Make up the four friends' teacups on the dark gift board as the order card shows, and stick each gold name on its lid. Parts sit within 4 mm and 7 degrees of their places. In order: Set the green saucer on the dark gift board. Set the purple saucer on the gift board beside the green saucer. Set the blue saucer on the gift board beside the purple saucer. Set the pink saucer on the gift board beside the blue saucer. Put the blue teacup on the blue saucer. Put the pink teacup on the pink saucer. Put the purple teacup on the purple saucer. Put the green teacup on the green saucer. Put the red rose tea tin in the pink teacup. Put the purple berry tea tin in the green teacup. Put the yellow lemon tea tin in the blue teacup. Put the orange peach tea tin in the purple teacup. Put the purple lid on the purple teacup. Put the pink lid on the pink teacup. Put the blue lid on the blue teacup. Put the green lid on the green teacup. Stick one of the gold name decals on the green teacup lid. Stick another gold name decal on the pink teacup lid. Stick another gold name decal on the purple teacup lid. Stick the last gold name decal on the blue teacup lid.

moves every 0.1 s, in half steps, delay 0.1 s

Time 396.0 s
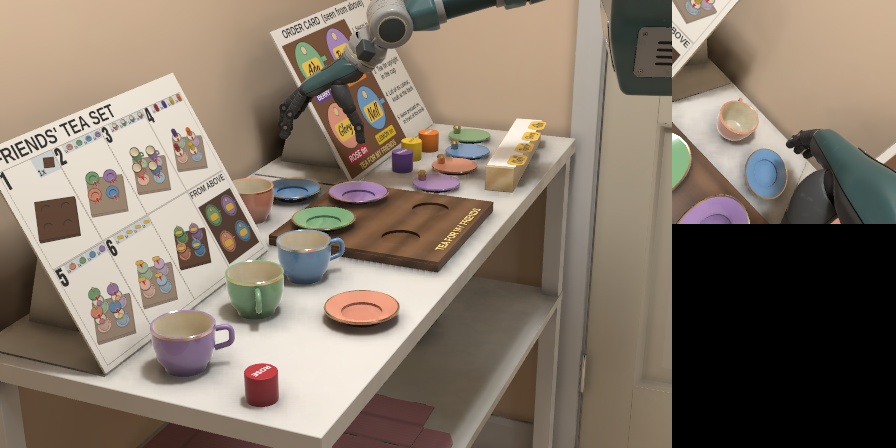C522 R488639692497600500401497511096t515483620i521610621m504611622r487612619l473604602e595571683

R464446524500460500500
R464446524500460500500l499502498
R465448522500460500500
R467458521500462500500
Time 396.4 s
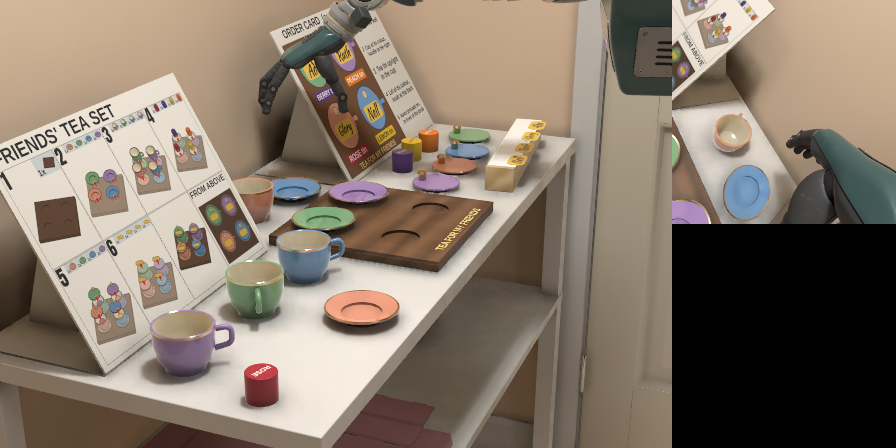C522 R481629697497600499401497487096t515483620i521610621m504611622r487612619l473604602e586575682

R471472518500466500500
R479502513500474500500
R489530506500484500500
R497564503500492500500
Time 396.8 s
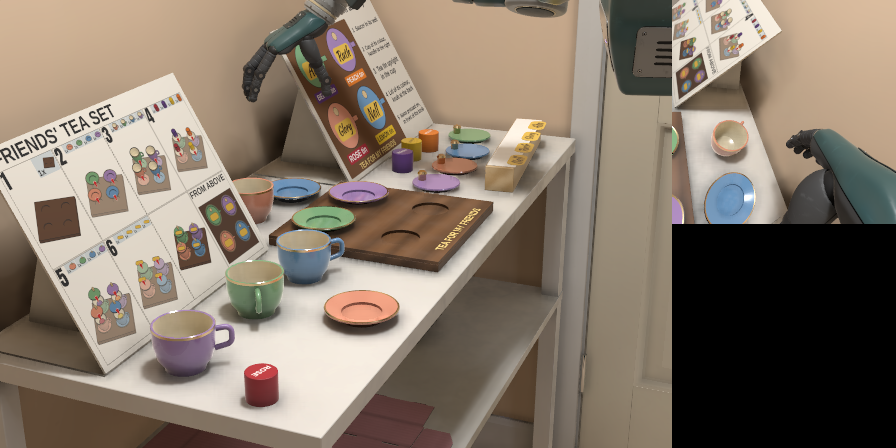C522 R476629700497600498405497469096t515483620i521611621m504611622r487612619l473603603e575579679

R502588501
R503600497502500501500
R503596497
R503574497
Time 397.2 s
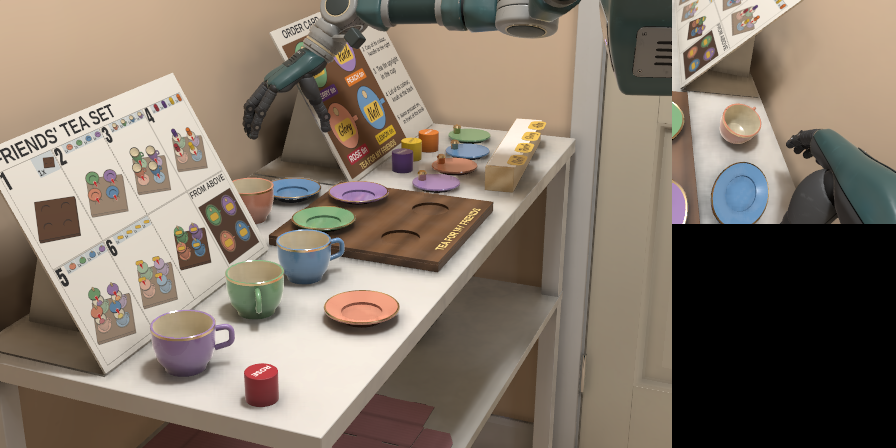C522 R476647701497600498405496468096t515483620i521611621m504611622r487612619l473603603e571587674

R503548497
R503522497
hold
hold
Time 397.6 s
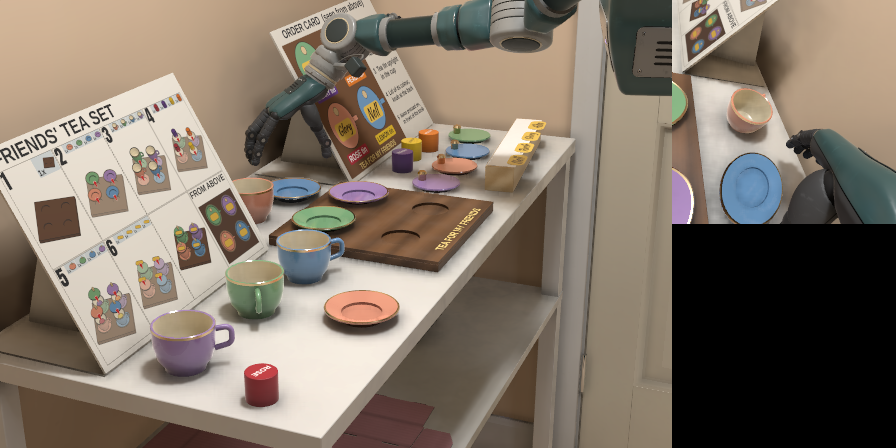C522 R476654701497600499405496468096t515483620i521611621m504611622r487612619l473604603e570590672

hold
R502502494500502500500
R503510488500504500500
R506524481500510500500
R508536475500512500500
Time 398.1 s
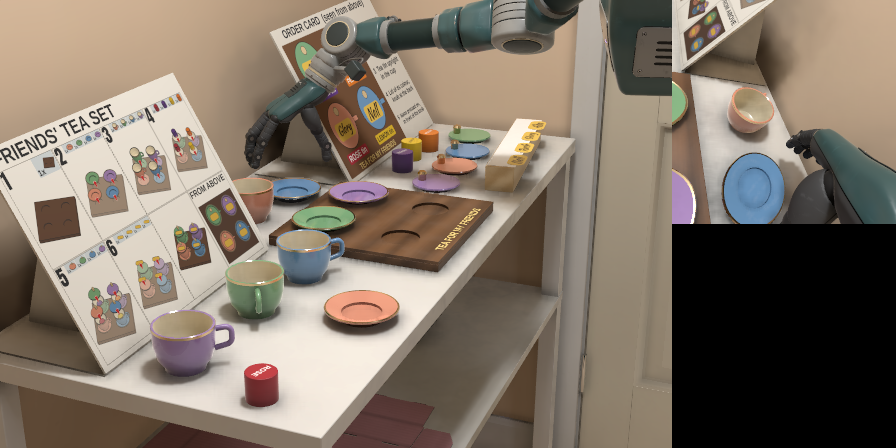C522 R476657699497600499404497471096t515483620i521611621m504611622r487612619l473604602e571591672

R508542480500510500500
R506542485500506500500
R503532493502504501500
R502522494
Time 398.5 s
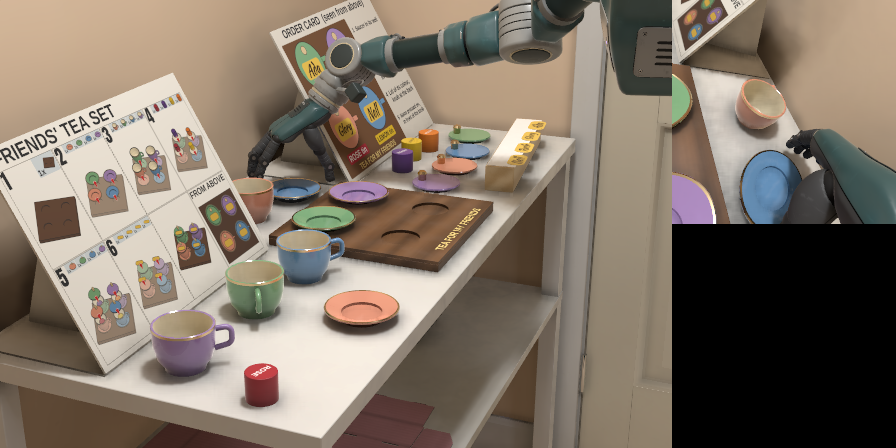C522 R477665696497600499403497476096t515483620i521611621m504611622r487612619l473604602e572595670

R503508497
hold
hold
Rt500502501i500498501m500498501r500498501l499497502
Rt500507504i500493504m500492503r500492503l499492504
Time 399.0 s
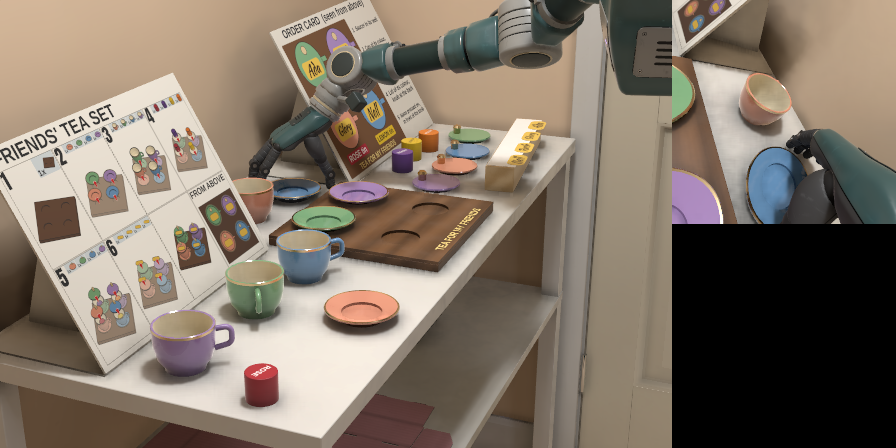C522 R477667696497600499403497476096t515483620i521610621m504611622r487612619l473604602e572595670

Rt500511504i500490504m500489503r500489503l500491505
Rt500511503i500489503m500490502r500490502
Rt500509501i500492501m500499500r500489500l500499500
Rt500495499i500499500m500499500r500495500l500502499
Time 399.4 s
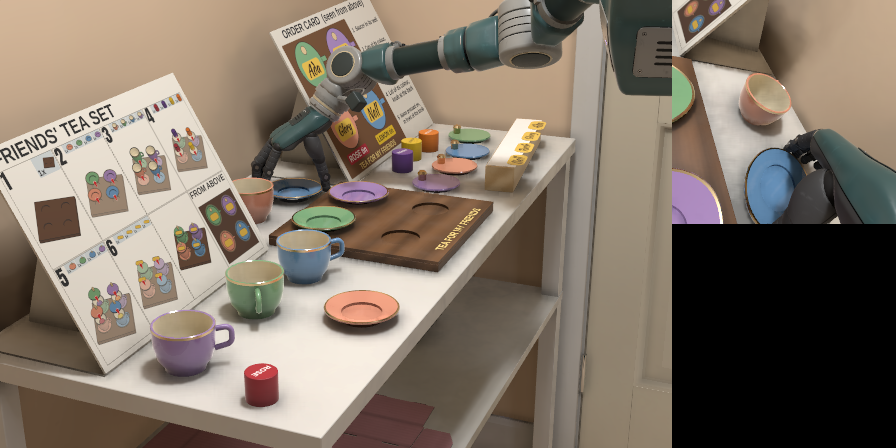C522 R477667696497600499403497476094t515492624i521600625m504602625r487600622l473594607e572595670

Rt501500500i500498501m500498500
Rt501503501i500497501
Rt500508502i500492500m500494500r500498500l500499501
Ri500492500m500494500r500495500l500496502
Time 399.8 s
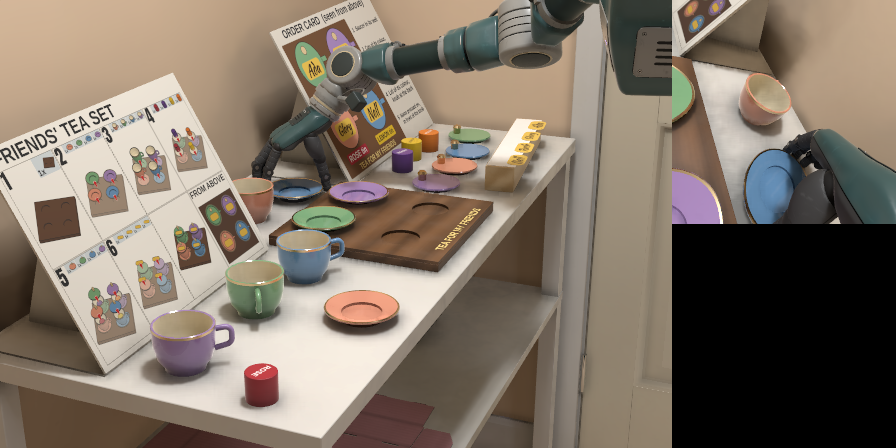C522 R477667696497600499403497476095t515490623i521599626m504601625r487596622l472597606e572595670

Rt499508502
Ri500495501r500497500l500497501
hold
hold
R502486496
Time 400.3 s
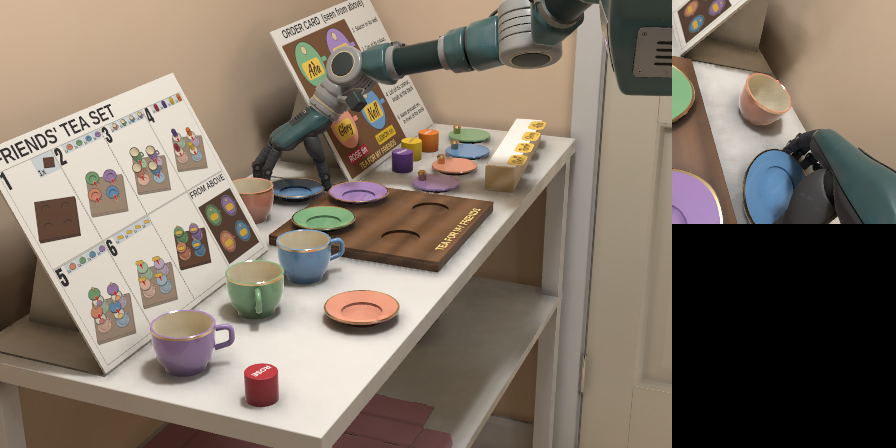C522 R477667696497600499403497476093t515489623i521597625m504598625r487592622l473592608e572595670

R503474497e506484511
R511458494500504500500
R524452488500508500500
R544458477500514500500
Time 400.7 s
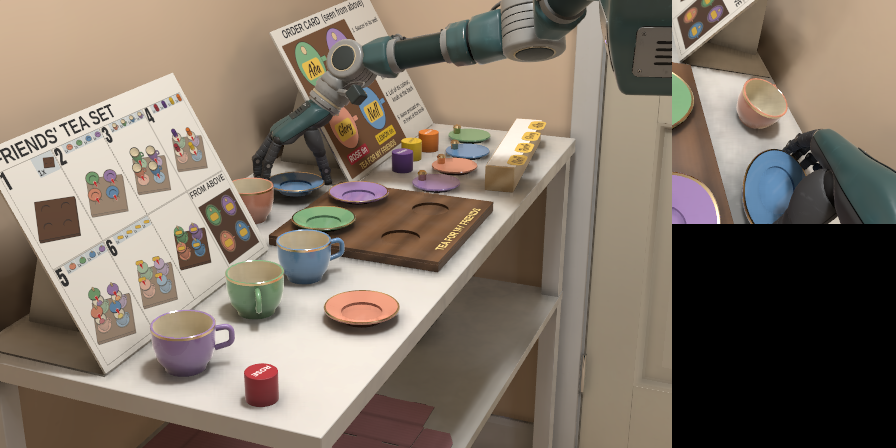C522 R478661696497600499403497478093t515489623i521597625m504598625r487592622l472592608e578591674

R563470468500518500500
R580484457500524500500
R590490451500528500500
R590496449500528500500
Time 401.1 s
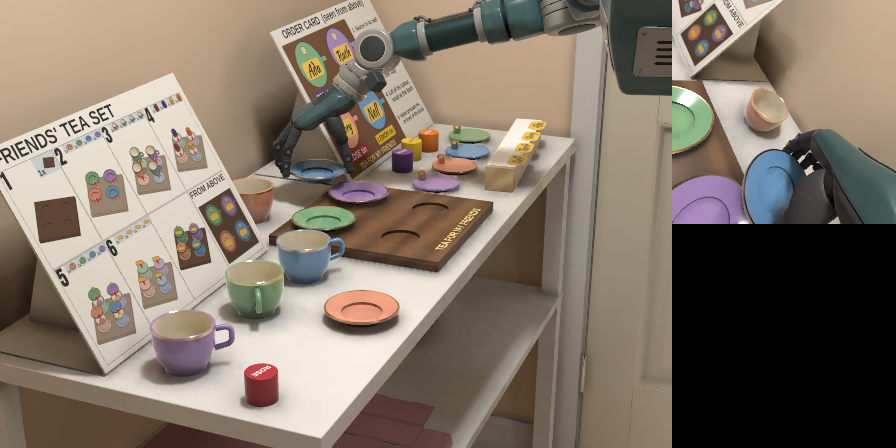C522 R492657690497600500400497492093t515489623i521597625m504598625r487592622l472592608e596579681

R583496452500526500500
R572498456497524501500t501508503i499495501
R564498461497522501500
R559498466500520500500
